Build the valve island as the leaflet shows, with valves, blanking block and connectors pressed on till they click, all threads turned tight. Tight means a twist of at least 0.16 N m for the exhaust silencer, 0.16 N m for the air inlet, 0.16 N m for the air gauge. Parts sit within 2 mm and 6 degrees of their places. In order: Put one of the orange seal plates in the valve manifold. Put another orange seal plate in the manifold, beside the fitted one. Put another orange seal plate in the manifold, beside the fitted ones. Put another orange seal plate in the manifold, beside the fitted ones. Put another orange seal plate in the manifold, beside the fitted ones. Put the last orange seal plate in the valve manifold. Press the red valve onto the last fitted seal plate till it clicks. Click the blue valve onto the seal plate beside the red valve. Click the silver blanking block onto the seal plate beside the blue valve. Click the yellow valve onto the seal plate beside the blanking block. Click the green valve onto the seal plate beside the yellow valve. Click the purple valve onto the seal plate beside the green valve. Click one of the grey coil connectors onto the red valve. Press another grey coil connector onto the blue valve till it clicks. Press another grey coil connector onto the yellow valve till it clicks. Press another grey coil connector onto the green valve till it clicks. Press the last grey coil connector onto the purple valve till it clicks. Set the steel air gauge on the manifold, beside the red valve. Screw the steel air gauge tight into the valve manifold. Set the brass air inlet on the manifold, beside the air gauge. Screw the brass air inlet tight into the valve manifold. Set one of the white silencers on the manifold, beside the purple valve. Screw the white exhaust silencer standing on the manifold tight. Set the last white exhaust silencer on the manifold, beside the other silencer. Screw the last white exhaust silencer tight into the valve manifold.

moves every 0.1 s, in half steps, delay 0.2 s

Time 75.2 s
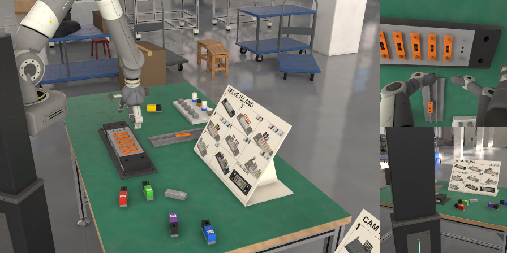C525 R444680645498600505463495593031t500472658i530624657m500526660r470621661e411523613

R623512519
R612512519r500503497
R600514518
R578518512r500503497
R557524508r500503497
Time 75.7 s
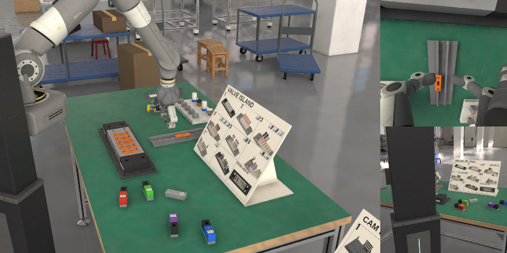C525 R478682650497600504463495593031t500472658i530624657m500526660r470619662e427537614

R534526505r500503497
R511526504
R500518502r500505496
hold
hold
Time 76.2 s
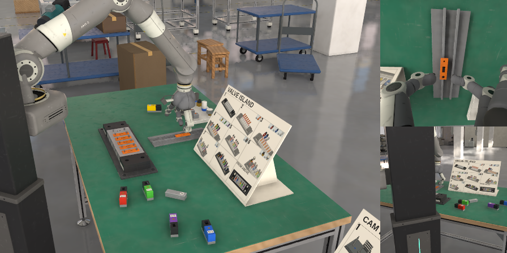C525 R492689653497600504463495593031t500472658i530624657m500526660r470616665e435548615

Rr500505496
Rr500505496
hold
hold
R498510500m500499500
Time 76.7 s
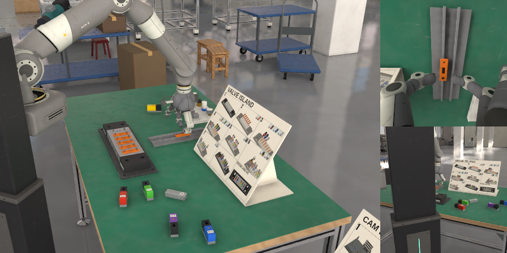C525 R492689653498600505463495593031t500472658i530624657m500526660r470623658e435548615

R498520500500502500500t500502499i500497502m500496498r500500499
R498524500t500503500i500501500m500496500r500502498
R498524500t500501499i500500501m500498499r500502498
R500520500t500503499i500496503m500496499r500500499
R500516500t500499500i500499500m500499500r500504497
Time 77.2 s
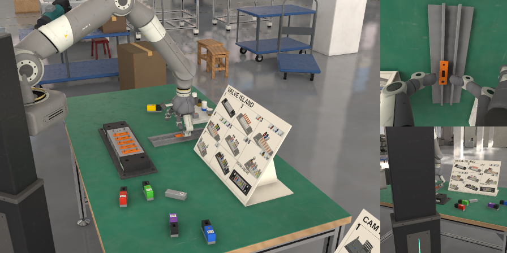C525 R491694653498600504464495593026t500474658i530624657m500523660r470621661e436551616

Rt500501500i500499500m500497500r500503497
R500502500t500502501i500506495m500501501r500506495
Rt500501500i500506495m500498500r500504496
Rt500503501i500506494m500498501r500504496
Rt500505500m500496500r500503497
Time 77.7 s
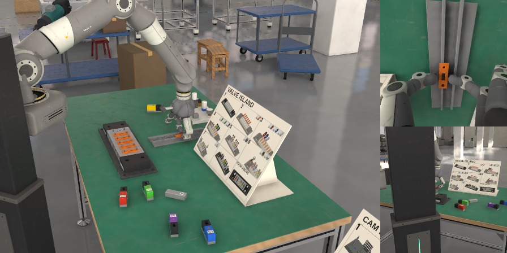C525 R491696653498600505464495593022t500475658i530620661m500521660r470621660e437553617

Ri500502498m500496500
Rt500505500m500495500
Rt500504500m500495500
Rt500501500m500499500
R500500500t500500499i500502498m500497498r500503497
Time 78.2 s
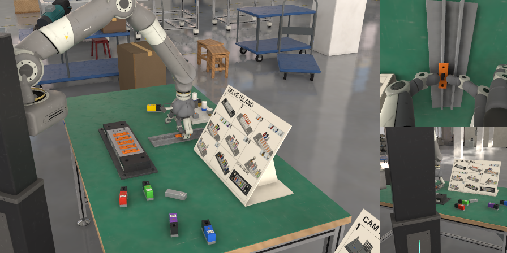C525 R491696653498600505464495593013t500480658i530621660m500516660r470621661e437553617

Rt500501498i500498502m500495497r500499501
Ri500495504r500496504
Rt500504498i500494505m500495498r500494504
Ri500494505r500494504
Ri500494504r500493505
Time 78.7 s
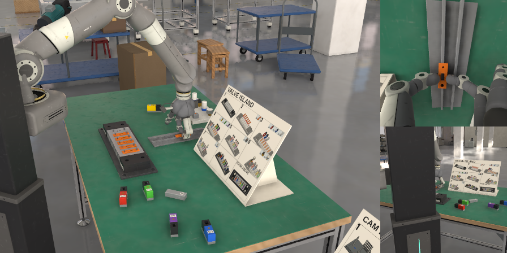C525 R491696653498600505464495593012t500479658i530619662m500515660r470619662e437553617

Ri500496503r500492505
Ri500497502r500492505
Ri500496502
R500488500i500498501m500494497r500494503
R498470500i500497502e484478503
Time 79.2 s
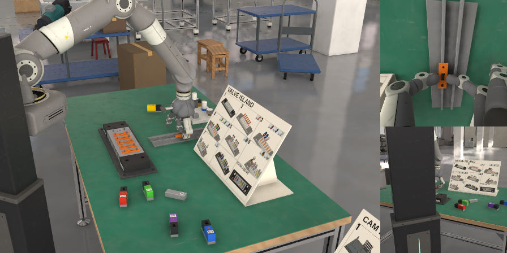C525 R491696653498600505464495593012t500480658i530611668m500515660r470606671e437553617

R484462499i500495503r500496502e476464503
R459466500e471458500
R434470498i500498501
R409472497i500498501
R391474498
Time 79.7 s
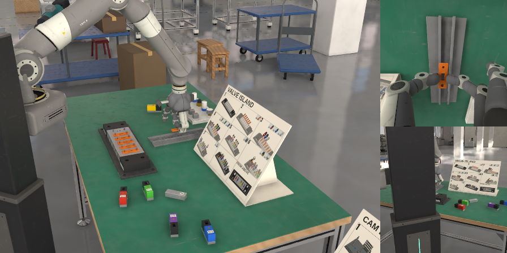C525 R487689653498600505464495593012t500480658i530605672m500515660r470601673e432546617

R383476498
R381478498i500498501
R381480498
R383484496
R389486497
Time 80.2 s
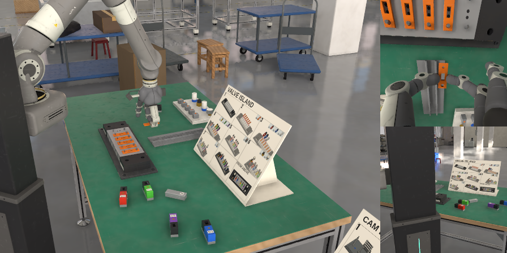C525 R454682652499600505464495593012t500480658i530602673m500515660r470600674e417530616

R402490498
R416496497
R436506497
R459518498
R477526499
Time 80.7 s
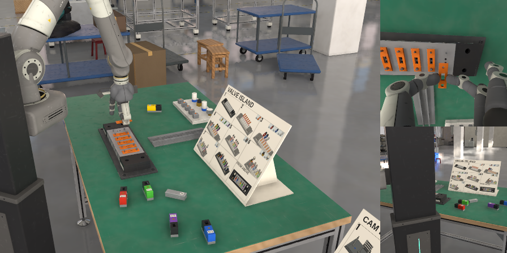C525 R427679651498600505464495593012t500480658i530602673m500515660r470600674e402521617

R490526502
R498520500500498500500
hold
hold
hold
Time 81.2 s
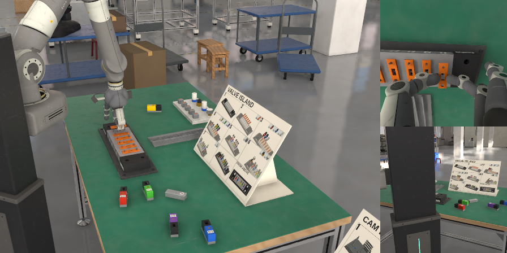C525 R423685651498600504463495593012t500480658i530602673m500515660r470600674e402524621

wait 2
R500500500
R500502500
R500504502
R500508502
R500510500
R500510498t500503499i500499500
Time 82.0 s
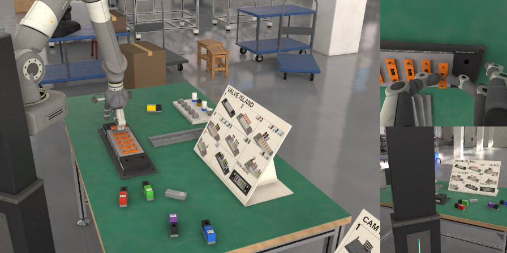C525 R423686651498600505463495593012t500480658i530602673m500515660r470600674e403524621

R500508500t500501500m500498499
Rt500499500i500501500m500501500
Rt500498500i500501500m500502500
Rt500497500m500504500
Rt500494500i500505497m500508500r500506497
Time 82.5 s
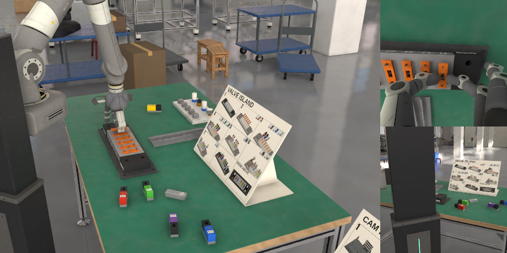C525 R423688651498600505463495593013t500479658i530602673m500515660r470600674e404526622

Rt500494500i500514491m500509500r500514491
Ri500515490r500516490
Ri500514490m500503500r500515489
Ri500510492r500511492
R500488500496500499500t500499500i500507494r500508494
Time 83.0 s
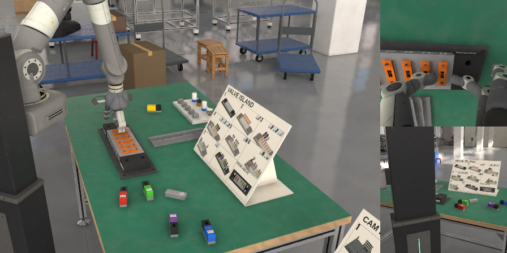C525 R423688651498600505463495593029t500473658i530615665m500525660r470614665e404526622

R500474500491500498500
R498464502493500497500i500504496e450480506
R500464500r500501499e462478496
R502470500e477482488
R502478498i500504496r500502498e487488488
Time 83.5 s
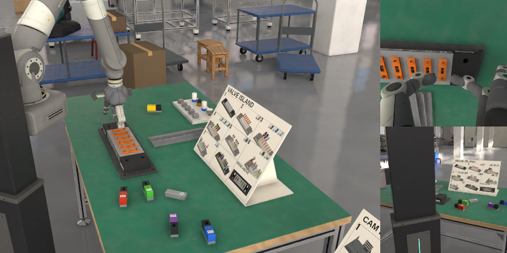C525 R423682651500600501463499593030t500472658i530622660m500525660r470623658e397523623

R498488500498500500500e492492493
R498496500
hold
hold
Rt500499501m500501501
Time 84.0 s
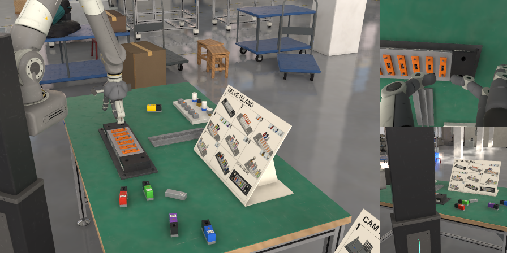C525 R423678651499600500463500593030t500472658i530622660m500525660r470623659e394520621

Rt500490510m500511509
Rt500468520m500533519
Rt500450518m500549517
Rt500448508m500551507
Rt500466499
Rt500481496m500516497
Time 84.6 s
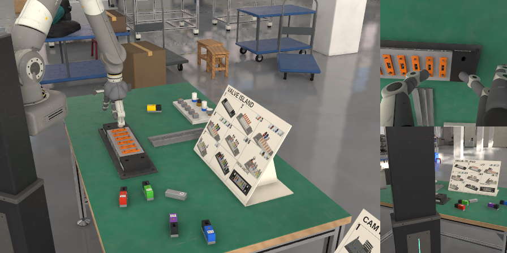C525 R423678651499600500463500593089t500444677i530622660m500557679r470623659e394520621

Rm500505499
hold
R503498495t500504500i500503497m500494500r500502498
R507490484500502498500t500512500m500488500
R513484467m500489500
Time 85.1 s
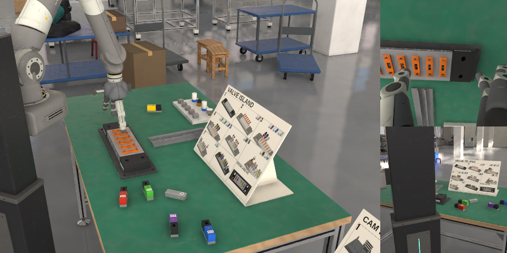C525 R423678651499600500463500593152t500409676i530622660m500590678r470623659e394520621

R523488442500504500500t500510499m500489499
R530494418500506500500t500507500m500489500
R535494403500508500500t500507500m500489500
R535492393500508500500t500506500m500488500
R536490388500508500500t500507500m500488500
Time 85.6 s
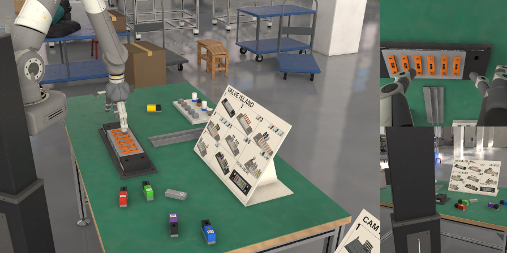C525 R428675639500600500466500594126t500423676i530621660m500572678r470622660e397516613

R535490386500508500500t500507500m500488500
R535492386498508500500t500508499m500495500
R535496386498508500500t500509499m500495500
R533500387498508500500t500509500
R531502387498508500500t500509500m500497500
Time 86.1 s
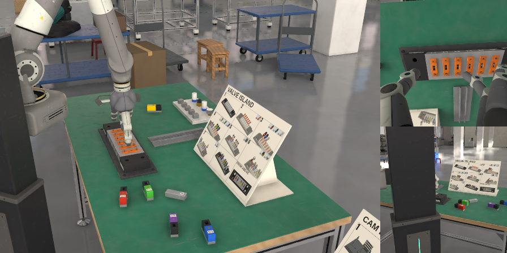C525 R437673611500600501473499596102t500431676i530621660m500557678r470622660e407511594

R529504386498508498500t500499500m500497500
R523506385500510498500t500498500m500499500
R513510385500510500500t500503500
R504514385498508500500t500505500
R499516388498508500500t500506500
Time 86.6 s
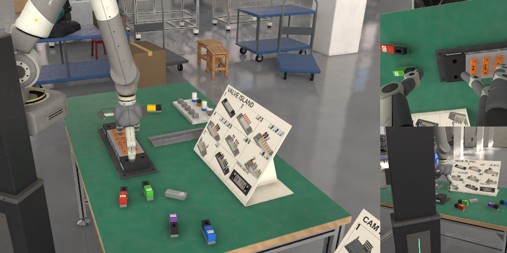C525 R446674576500600501481499598090t500439676i530621660m500552678r470622660e415511574

R492514395498510500500t500501500m500498500
R490510406498508498500t500503500i500501499m500493500r500500499
R490510424500506498500t500499500i500504496m500499500r500503497e505508454
R492514444500506500500t500502500i500503497m500502500r500505496e509512465
R496520462498504500500r500503497e515516472
